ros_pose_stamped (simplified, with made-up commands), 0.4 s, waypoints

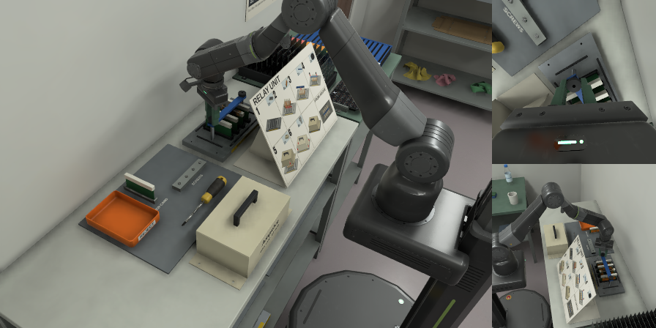R 681 -27 107, 0 0 -100, 89 -45 0, 26. Base. Camera 74 901 934, 34 -66 -68, -87 -50 5
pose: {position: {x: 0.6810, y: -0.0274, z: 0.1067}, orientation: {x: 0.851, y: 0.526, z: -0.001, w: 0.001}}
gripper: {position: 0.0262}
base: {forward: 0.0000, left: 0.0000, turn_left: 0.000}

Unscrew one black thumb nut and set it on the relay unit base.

pose: {position: {x: 0.6809, y: -0.0268, z: 0.1079}, orientation: {x: 0.538, y: 0.843, z: -0.002, w: -0.001}}
gripper: {position: 0.0004}
